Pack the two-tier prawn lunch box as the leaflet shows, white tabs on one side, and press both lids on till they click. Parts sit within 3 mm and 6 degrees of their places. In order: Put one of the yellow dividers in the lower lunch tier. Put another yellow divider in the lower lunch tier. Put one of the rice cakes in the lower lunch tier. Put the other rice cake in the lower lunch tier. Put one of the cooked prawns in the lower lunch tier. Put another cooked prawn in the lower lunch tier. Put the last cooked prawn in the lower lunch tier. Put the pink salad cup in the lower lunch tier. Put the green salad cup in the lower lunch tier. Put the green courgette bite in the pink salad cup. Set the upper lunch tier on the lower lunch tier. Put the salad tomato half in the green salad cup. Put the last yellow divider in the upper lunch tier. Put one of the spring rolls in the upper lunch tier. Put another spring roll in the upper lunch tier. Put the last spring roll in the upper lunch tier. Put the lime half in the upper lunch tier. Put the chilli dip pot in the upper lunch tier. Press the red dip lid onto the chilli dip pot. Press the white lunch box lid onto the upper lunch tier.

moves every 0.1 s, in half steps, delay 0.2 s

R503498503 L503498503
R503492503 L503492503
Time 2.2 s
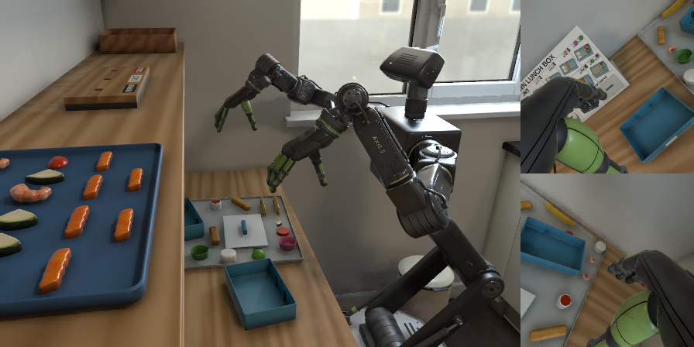C523 R482612594500600500401500489096t515488623i521606624m504606625r487607622l472604602e540596658 L522606474499600501600501510096t515512623i521394624m504394625r487393622l472396602e590617458

R502480501e499482497 L501478503e497482501
R502462501e499464497 L501462503e500464500
R503450503e499454497 L504450502e500454500
R503446503e500452496 L504444502e495452502
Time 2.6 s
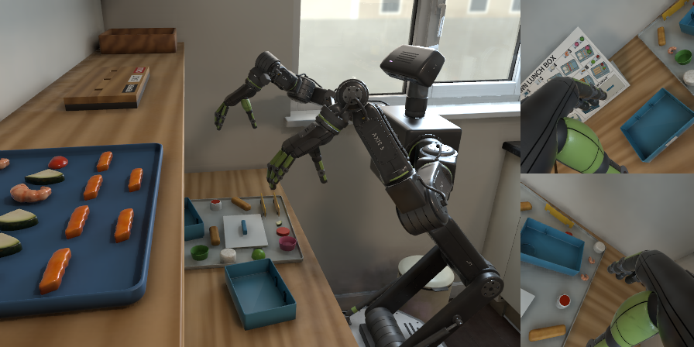C523 R482608593500600500401500489096t515488623i521606624m504606625r487607622l472604602e540591658 L522601474499600501600501510096t515512623i521394624m504394625r487393622l472396602e590612458

R503446503e500452496 L503444503e494452504
R504452502e499456497 L503452503e497456501
R501462503e498462499 L501462503e503462499
R501476503e499472502 L501474503e506470496
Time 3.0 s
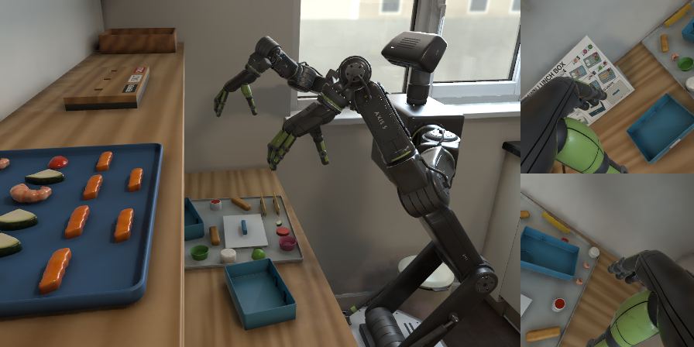C523 R482597594500600500401500489096t515488623i521606624m504606625r487607622l472604602e540581658 L522590474499600501600500510096t515512623i521394624m504394625r487393622l472396602e589602458

hold
hold
hold
hold
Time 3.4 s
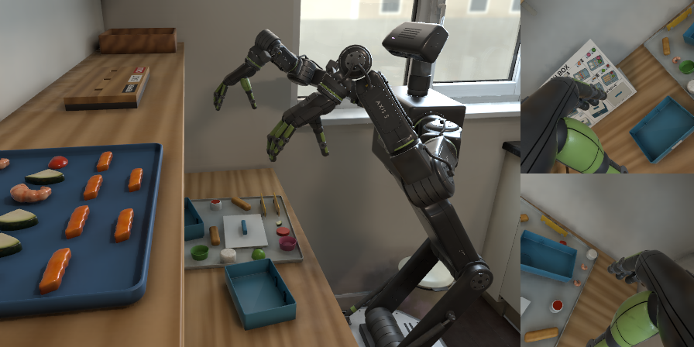C523 R482594594500600500401500489096t515488623i521606624m504606625r487607622l472604602e540577658 L522588474500600501600500510096t515512623i521394624m504394625r487393622l472396602e590598457

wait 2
R504498502498500499500
R506502502494500498500
R507506503489500495500
R507508505484502491500
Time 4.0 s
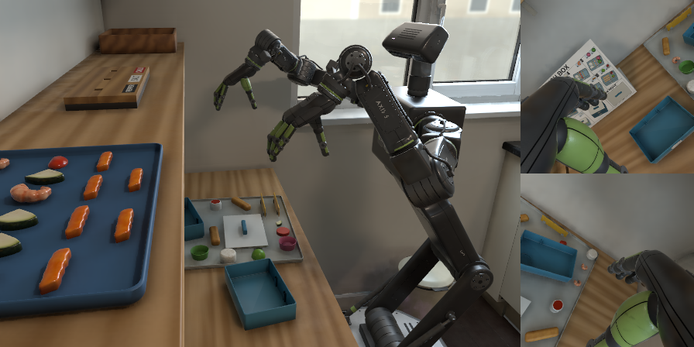C523 R482594593501600499401500489096t515488623i521606624m504606625r487607622l472604602e540578659 L522587474499600501600500510096t515512623i521394624m504394625r487393622l472396602e590598458

R508512506481502488500
R511512505476502485500e503512523
R515512505470504483500
R519512506467506481500
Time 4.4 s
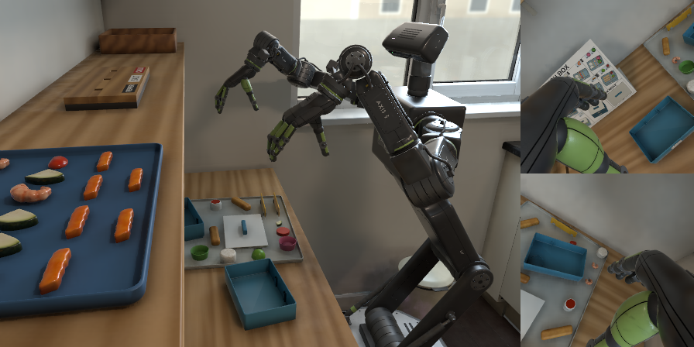C523 R484597593508599487401507489096t515488623i521606624m504606625r487607622l472604602e540581663 L522587474499600501600500510096t515512623i521394624m504394625r487393622l472396602e590598458

R521510507464506478500
R520504509461508474500e509530534
R523500512456510472500e513528541
R526494516453512468500e519534547
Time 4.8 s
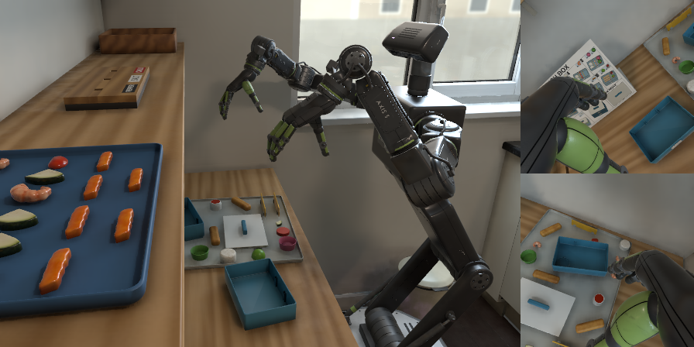C523 R488599593522590462402520490096t515488623i521606624m504606625r487607622l472604602e542588671 L522587474499600501600500510096t515512623i521394624m504394625r487393622l472396602e590598457

R527486523449512467500e522538549
R527478529446514463500e528538551
R526470535445518461500e533540554
R525458543442518457500e536538553
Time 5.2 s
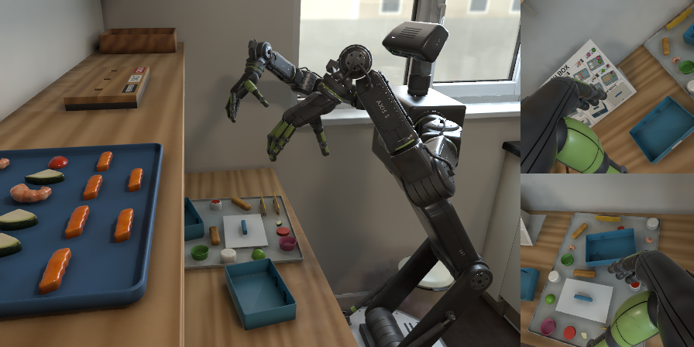C523 R493596595535562430409539488096t515488623i521606624m504606625r487607622l472604602e547595682 L522587474499600501600501510096t515512623i521394624m504394625r487393622l472396602e590598458

R523452552440518457500e544538554
R521446562439520454500e550536555
R520438574439522449500e558528556
R521432583439520449500
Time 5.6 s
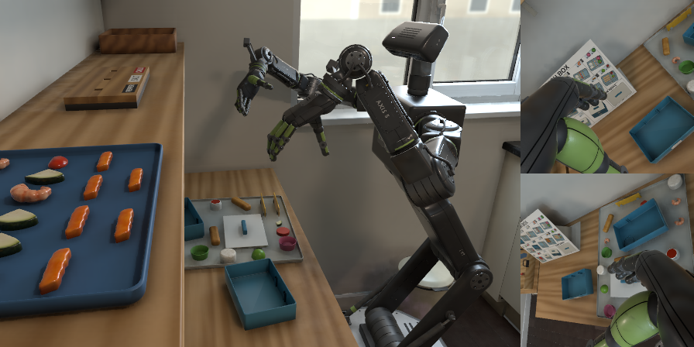C523 R498587602537521409421557480096t515488623i521606624m504606625r487607622l472604602e554601691 L522587474499600501600500510096t515512623i521394624m504394625r487393622l472396602e590598457

R519430591438518447500
R519432598438518442500
R520434600438516436500
R524438600438510427500
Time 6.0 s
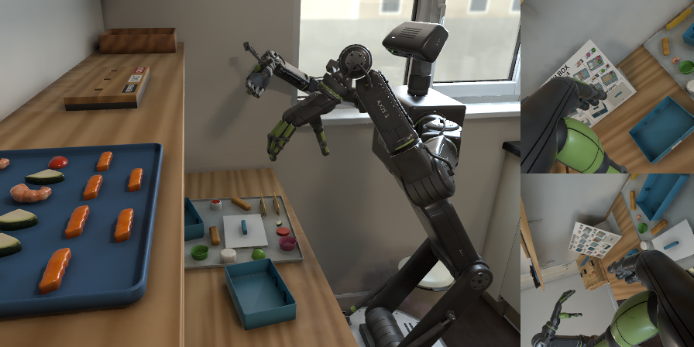C523 R501569623515459410445572458096t515488623i521606624m504606625r487607622l472604602e572607706 L522587474499600501600501510096t515512623i521394624m504394625r487393622l472396602e590598457

R528446591437502418500e577492534
R503498499498498499500
hold
R504498502
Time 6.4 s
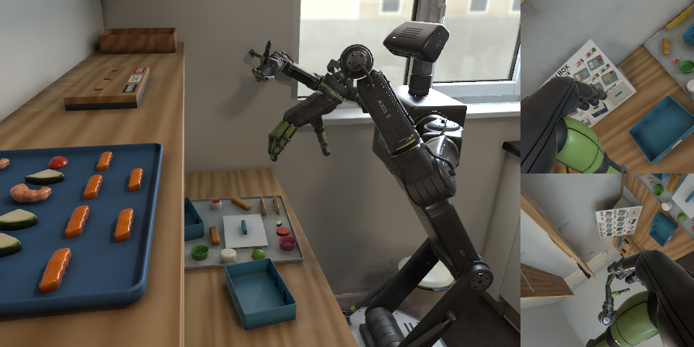C523 R503561632499440420459573445096t515488623i521606624m504606625r487607622l472604602e578607709 L522587474499600501600501510096t515512623i521394624m504394625r487393622l472396602e590598457

R504498502500500500500
hold
B500502500
B500510500
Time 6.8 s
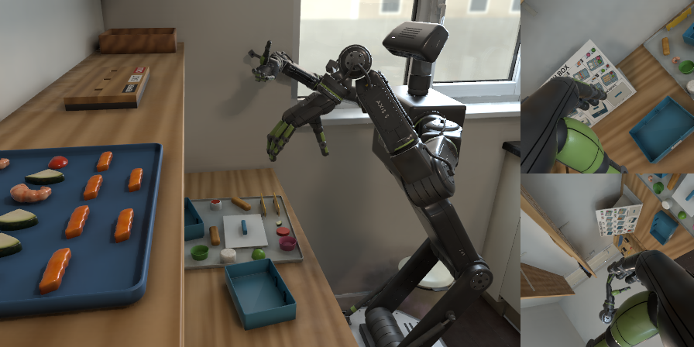C523 R503561633498439421460573445096t515488623i521606624m504606625r487607622l472604602e578607709 L522587474499600501600500510096t515512623i521394624m504394625r487393622l472396602e590598457

B500523501
B500536501
R505494478 B500546501
B500550501
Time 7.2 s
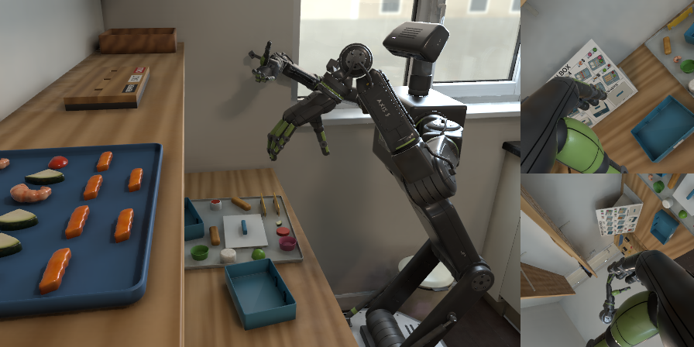C523 R503562629498438421460573444096t515488623i521606624m504606625r487607622l472604602e579607700 L522586470500600500600501510096t515512623i521394624m504394625r487393622l472396602e592598448

B500550501
B500544501
B500534500
B500520500
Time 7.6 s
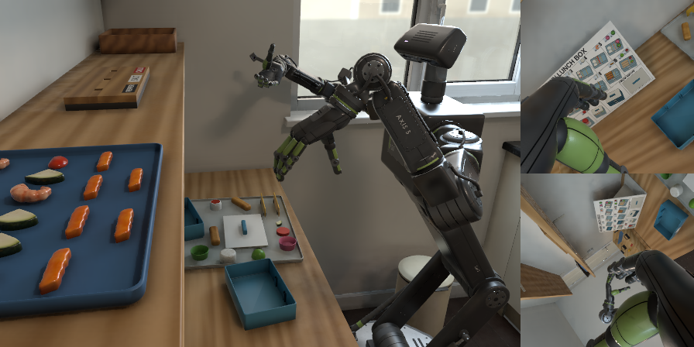C523 R506561603499439420460573445096t515488623i521606624m504606625r487607622l472604602e581607679 L525588444499600501599500510096t515512623i521394624m504394625r487393622l472396602e594598427

hold
hold
hold
hold
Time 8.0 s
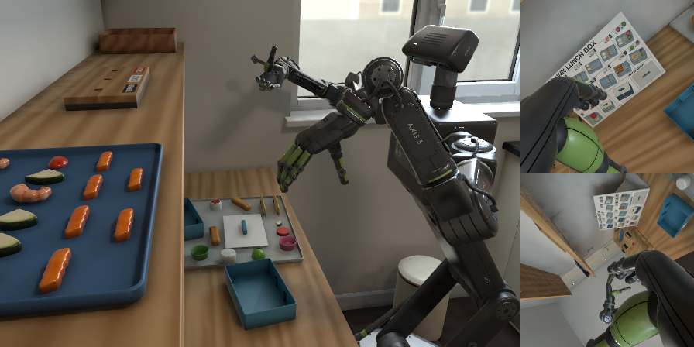C523 R506561596499439421460573445096t515488623i521606624m504606625r487607622l472604602e582607674 L526588437499600501599501510096t515512623i521394624m504394625r487393622l472396602e594598422

hold
hold
hold
hold
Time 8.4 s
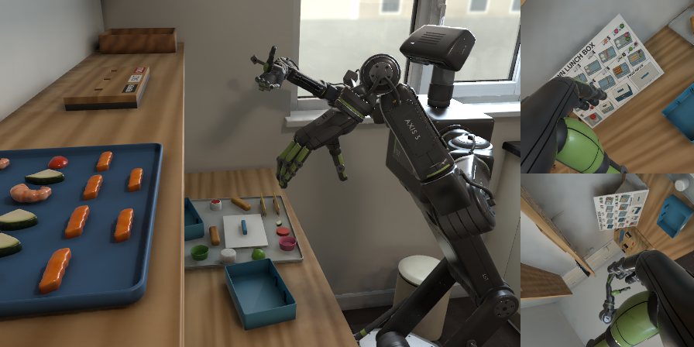C523 R506561597499439421460573444096t515488623i521606624m504606625r487607622l472604602e581607674 L526587439499600500599500510096t515512623i521394624m504394625r487393622l472396602e594598422

hold
hold
hold
R503494499498500499500
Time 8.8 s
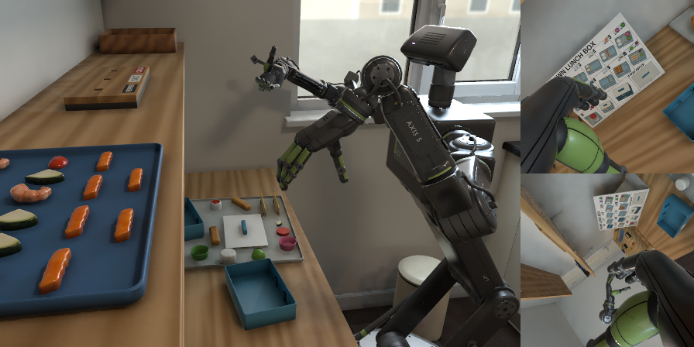C523 R506561597499439421461573444096t515488623i521606624m504606625r487607622l472604602e581607674 L526587439499600501599500510096t515512623i521394624m504394625r487393622l472396602e594598422

R500486500493502495500
R497476501488504493500
R495468502481504487500
R491458505475504482500
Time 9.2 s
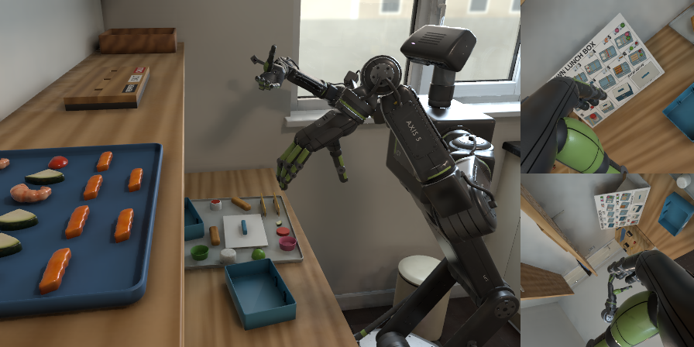C523 R506560597497437422461573443096t515488623i521606624m504606625r487607622l472604602e581607674 L526587439499600501599500510096t515512623i521394624m504394625r487393622l472396602e594598422

R488450508470506478500e496492498
R486446511466506474500e501484503
R485442515460504467500
R483442519453504462500
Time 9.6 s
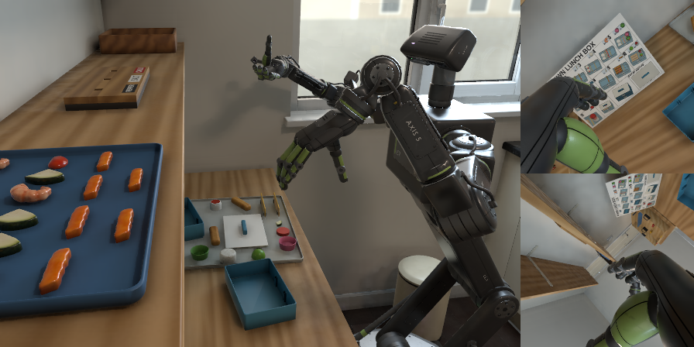C523 R503551599486426435468566432096t515488623i521606624m504606625r487607622l472604602e580606674 L526587439500600500599500510096t515512623i521394624m504394625r487393622l472396602e594598422

R479440523449504458500
R475448528444500453500
R475456533441498450500e499484502
R472466534436498446500
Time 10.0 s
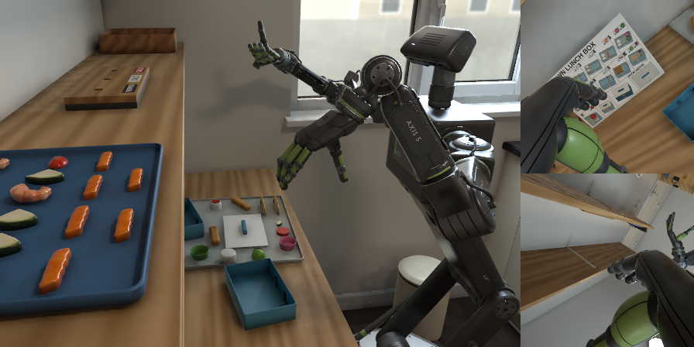C523 R497538604461415463482546413096t515488623i521606624m504606625r487607622l472604602e580604674 L526587439499600501599501510096t515512623i521394624m504394625r487393622l472396602e594598422

R474476534434496442500
R472492534430494441500
R475506533429494438500
R478522525428494435500
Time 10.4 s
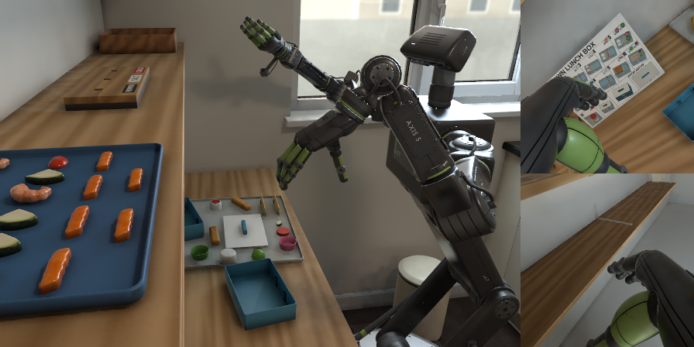C523 R488531613425434504496498400096t515488623i521606624m504606625r487607622l472604602e579600673 L526587439499600501599501510096t515512623i521394624m504394625r487393622l472396602e594598422

R485534520428496435500e497482497
R490548513429498434500e502480501
R500558509429500434500e504482502
R512568503431504434500e499482497
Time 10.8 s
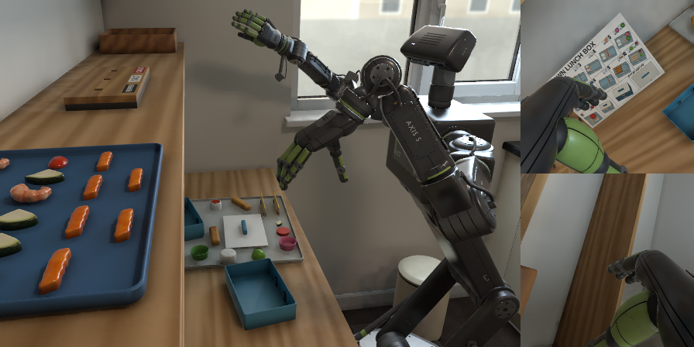C523 R483539619404487524486450415096t515488623i521606624m504606625r487607622l472604602e579596673 L526587439499600501599500510096t515512623i521394624m504394625r487393622l472396602e594598422

R522576501435510434500e501480498
R532576497441512437500e501482498
R542576494444516438500e501484498
R551576494450522439500e497484497
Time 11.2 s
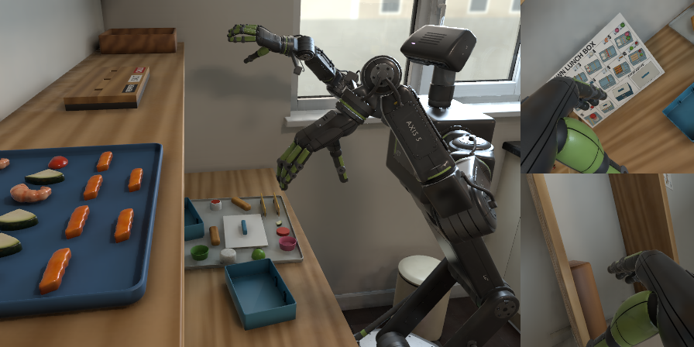C523 R485555619410540521456429444096t515488623i521606624m504606625r487607622l472604602e580593673 L526587439499600501599500510096t515512623i521394624m504394625r487393622l472396602e594598422

R559572495458524442500e499484497
R564566498465526445500e503482499
R567558501472528450500e503484499
R568550504476530455500e501486498
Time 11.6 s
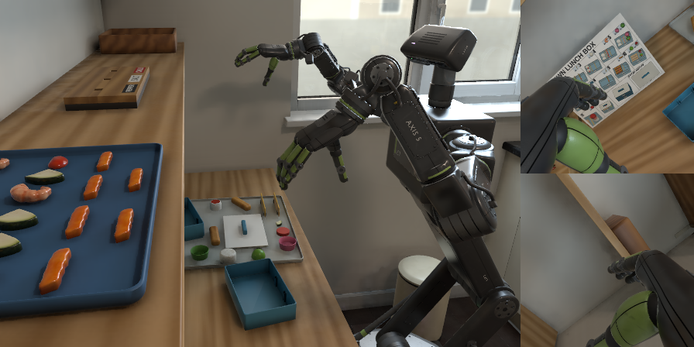C523 R498576618445583507417447483096t515488623i521606624m504606625r487607622l472604602e581589673 L526587439499600501599500510096t515512623i521394624m504394625r487393622l472396602e594598422

R567544506482530457500e499486497
R564536509488528462500e497488497
R560528509492526468500e502490501
R554522511496522474500
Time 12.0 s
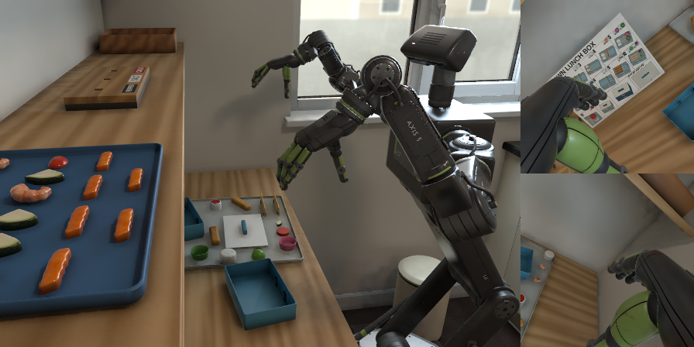C523 R514588618476597501403476511096t515488623i521606624m504606625r487607622l472604602e581586673 L526587439499600501599501510096t515512623i521394624m504394625r487393622l472396602e594598422

R545516511499520478500
R537512510499516482500
R530508507499512487500
R522504505500508491500
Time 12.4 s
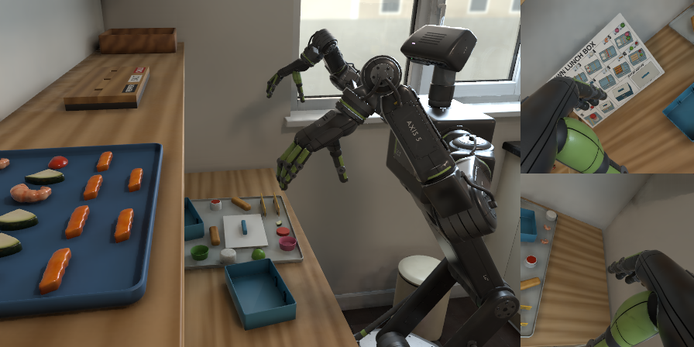C523 R524593620493600500404493526096t515488623i521606624m504606625r487607622l472604602e582585673 L526587439499600501599500510096t515512623i521394624m504394625r487393622l472396602e594598422

R512500503
hold
hold
hold
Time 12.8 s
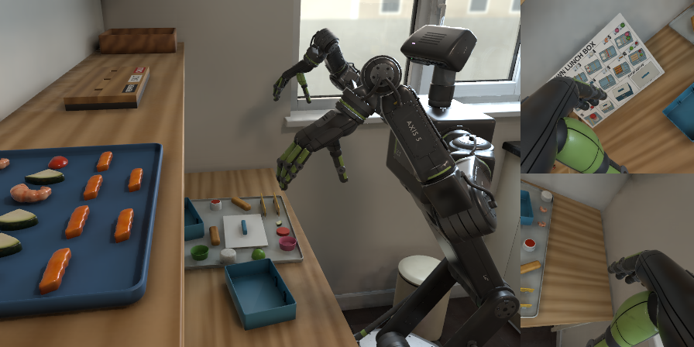C523 R529594621500600500405500532096t515488623i521606624m504606625r487607622l472604602e582585673 L526587439499600501599500510096t515512623i521394624m504394625r487393622l472396602e594598422

hold
hold
R504498500
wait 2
L518504514500490500500e514500493
L535508531500480500500e529490489
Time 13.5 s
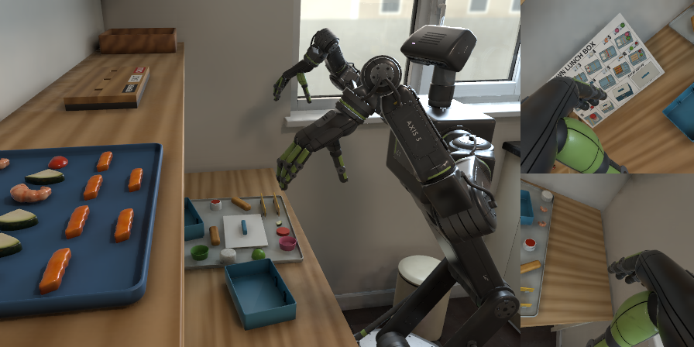C523 R529594621500600500405500532096t515488623i521606624m504606625r487607622l472604602e582585673 L526587439499600501599500510096t515512623i521394624m504394625r487393622l472396602e594598422

L549512543498472499500e534486487
L557516549500468500500e533486489
L558514552500466500500e528480491
L556516551501466498500e519474495
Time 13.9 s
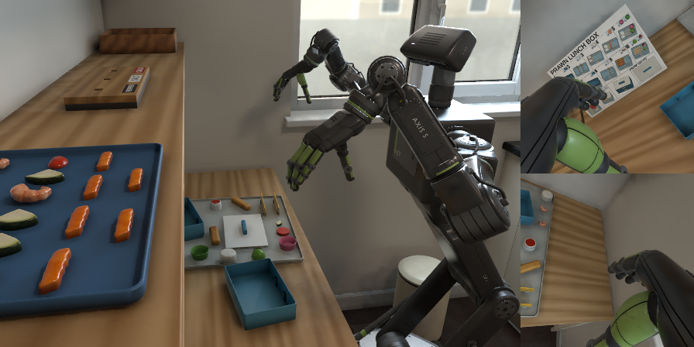C523 R529594621500600500405500532096t515488623i521606624m504606625r487607622l472604602e582585673 L532590444500600500597500523096t515512623i521394624m504394625r487393622l472396602e599596420

L548514545501470498500e521466496
L537510536501476498500e521462498
L522504519e511478500
L510500507500496500500e504492500
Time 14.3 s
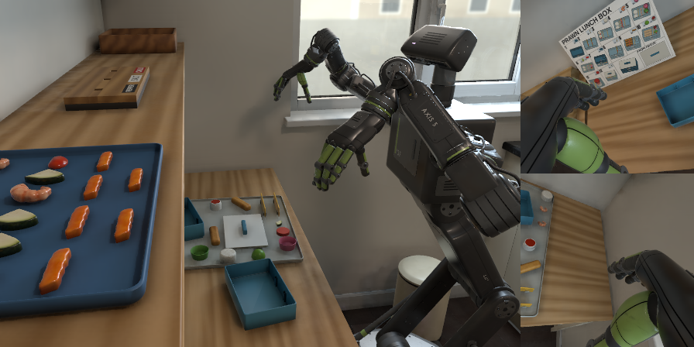C523 R529594621500600500405500532096t515488623i521606624m504606625r487607622l472604602e582585673 L545594456500600500588500548096t515512623i521394624m504394625r487393622l472396602e606588419

Le500498500
hold
R501502503
R494522508500502500500
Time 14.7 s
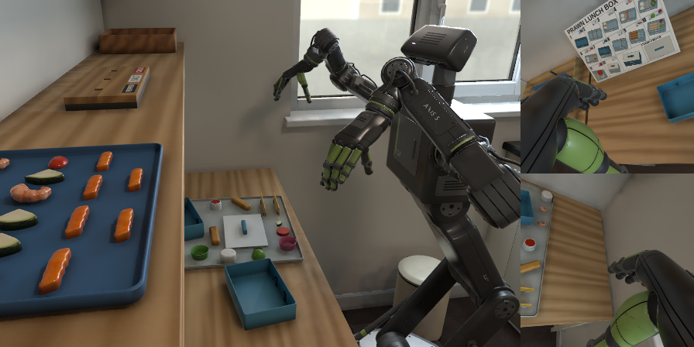C523 R529594621500600500405500532096t515488623i521606624m504606625r487607622l472604602e582585673 L546594458500600500586500552096t515512623i521394624m504394625r487393622l472396602e607587419

R485546515
R474568524502502501500
R468580528501502503500
R466586529
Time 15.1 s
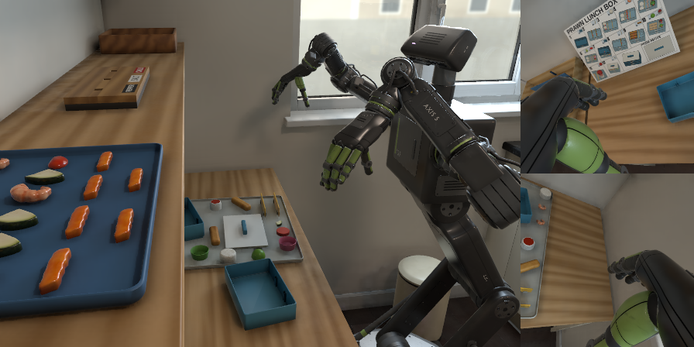C523 R527599623500600500406500533096t515488623i521606624m504606625r487607622l472604602e583587674 L546594457500600500586500552096t515512623i521394624m504394625r487393622l472396602e607587419

R468586528501504503500
R468586528
R468584528501502503500
R466586527501502503500
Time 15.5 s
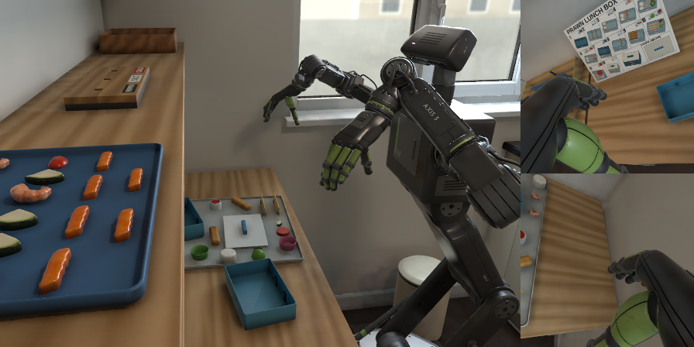C523 R518621630499600501406499535096t515488623i521606624m504606625r487607622l472604602e590596678 L546594458500600500586500552096t515512623i521394624m504394625r487393622l472396602e607587419

R466586529500504504500 L503498499
R467586529e504510502
R468584528501502503500e497508501
R466584527501502503500e490512498
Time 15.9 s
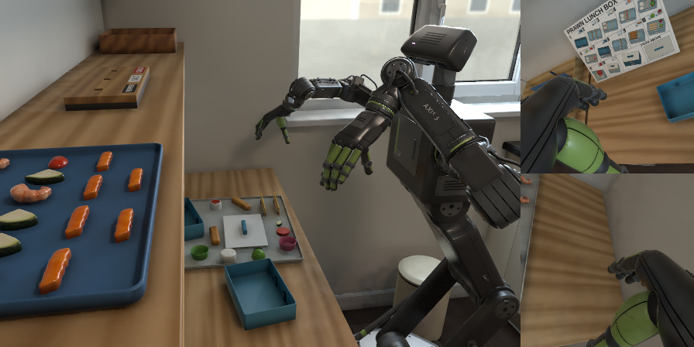C523 R510640636498600501407498536096t515488623i521606624m504606625r487607622l472604602e592599679 L546594457500600500586500552096t515512623i521394624m504394625r487393622l472396602e607587419

R466584527501504503500e485514495
R471572522
R479556519501502503500
R489530510
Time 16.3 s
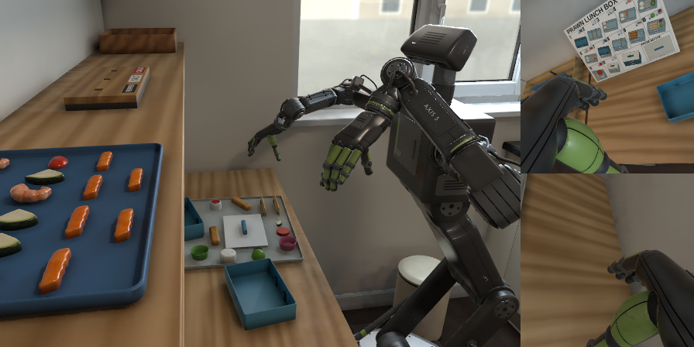C523 R504657641497600502407497538096t515488623i521606624m504606625r487607622l472604602e590601678 L546594457500600500586500552096t515512623i521394624m504394625r487393622l472396602e607587419

hold
hold
hold
hold
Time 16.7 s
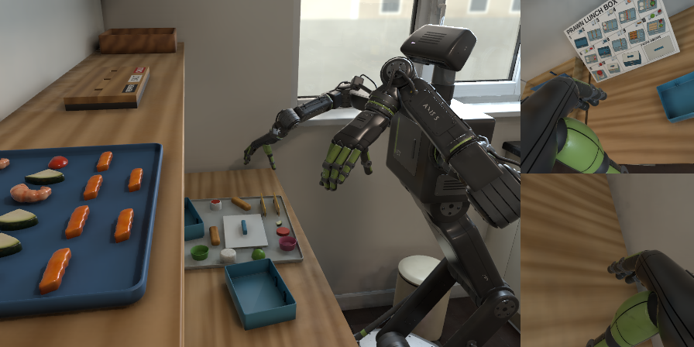C523 R501665643497600502408496538096t515488623i521606624m504606625r487607622l472604602e588603677 L546594458500600500586500552096t515512623i521394624m504394625r487393622l472396602e607587419

hold
hold
R501498498
hold
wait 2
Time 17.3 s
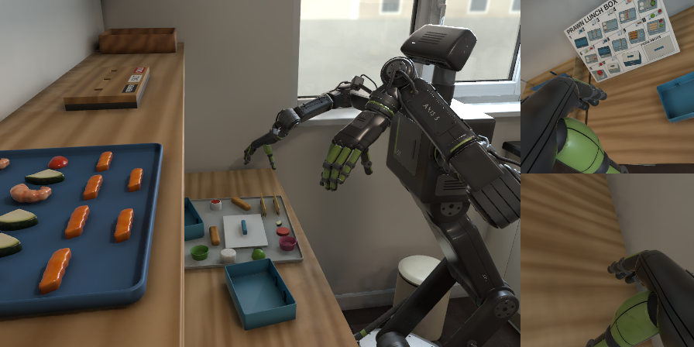C523 R500665643496600502408496538096t515488623i521606624m504606625r487607622l472604602e587603677 L546594457500600500586500552096t515512623i521394624m504394625r487393622l472396602e607587419

B501500503
B505499512
B512497526
B518495539
B523494550
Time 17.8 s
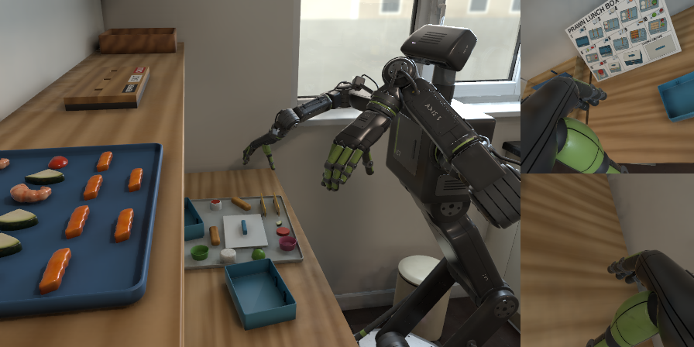C523 R497664640496600502407496536096t515488623i521606624m504606625r487607622l472604602e580603675 L548594456500600500584500554096t515512623i521394624m504394625r487393622l472396602e609587418

B527493560
B530492567
B532492572
B533492574
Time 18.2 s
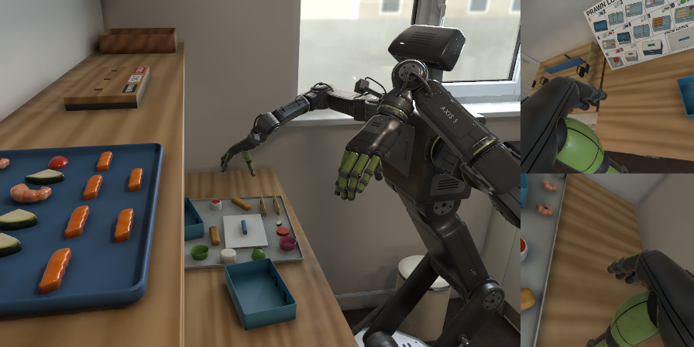C523 R477665622496600501403496523096t515488623i521606624m504606625r487607622l472604602e557603669 L552594446500600500576500565096t515512623i521394624m504394625r487393622l472396602e617587417

B533493573
B531493570
B529493565
B525493557
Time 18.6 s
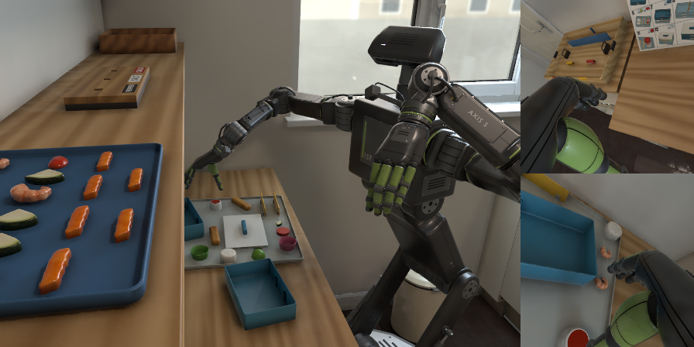C523 R447665582496600500400496498096t515488623i521606624m504606625r487607622l472604602e509603645 L563594431500600500558500582096t515512623i521394624m504394625r487393622l472396602e636587419

B521495547
B515496535
B510497522
hold
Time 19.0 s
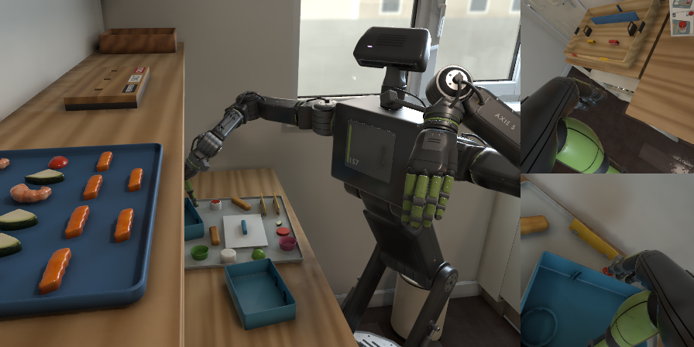C523 R434665555496600500402496483096t515488623i521606624m504606625r487607622l472604602e490603630 L572594423500600500545500589096t515512623i521394624m504394625r487393622l472396602e644587422

hold
hold
hold
hold
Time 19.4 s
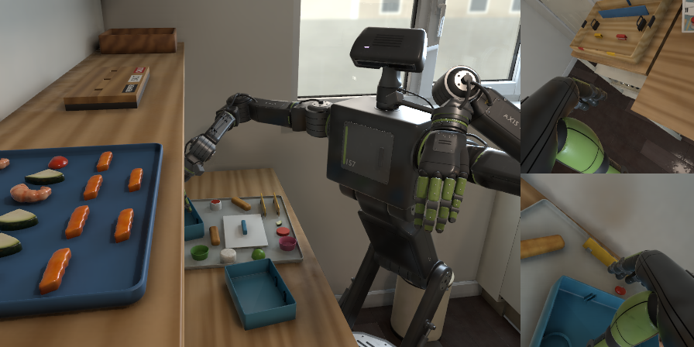C523 R432664548496600500402496479096t515488623i521606624m504606625r487607622l472604602e484603625 L575594421500600500541500591096t515512623i521394624m504394625r487393622l472396602e647587423

hold
hold
Ri501500500r500492501l500498501
Ri502500500m501500500r500462496l502480507
